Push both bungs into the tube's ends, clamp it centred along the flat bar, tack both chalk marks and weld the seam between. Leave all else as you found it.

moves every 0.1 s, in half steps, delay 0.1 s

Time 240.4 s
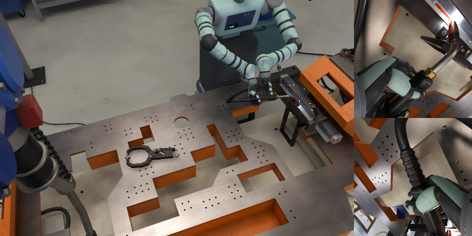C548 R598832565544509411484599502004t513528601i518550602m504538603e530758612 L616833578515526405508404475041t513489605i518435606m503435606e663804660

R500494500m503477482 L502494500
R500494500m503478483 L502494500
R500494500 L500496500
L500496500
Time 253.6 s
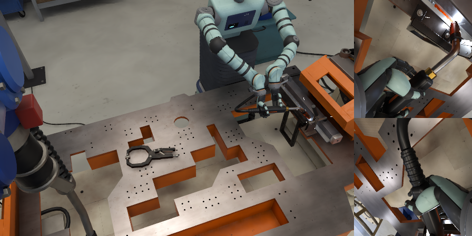C548 R606833543539509408484599503003t513528601i518550602m504538602e542764613 L624834555510526404507404474041t513489605i518436605m504435606e656795654

R497492496 L500496500
R497492496 L500494500
R498494498 L500494502
R498494498t499525490m503479485 L500496502
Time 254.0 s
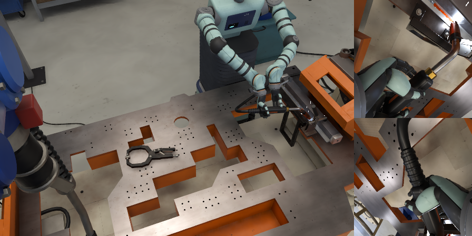C548 R606833543539509408484599503003t513528601i518550602m504538602e543764613 L625834555510526404507404474041t513489605i518436605m504435606e655795653

R497494496 L500496500
R497494496
R498494498 L500494502
R498492498m503478483 L500494502
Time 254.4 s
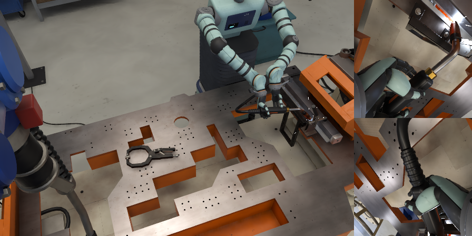C548 R606833542539509408484599503004t513528601i518550602m503538603e543764613 L625834554510526404507404474041t513489605i518436605m504435606e655794653

R497492496 L500494502
R497494496 L498496500
R497494496 L498496500
hold
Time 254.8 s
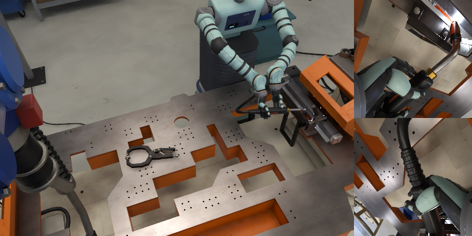C548 R606833541539509408484599503004t513528601i518550602m504538602e544765614 L625834553510526404507404474041t513489605i518436605m504435606e654794653

R498492498m503479484 L500494502
R497492496
R497494496 L500496502
R497494496 L500496500
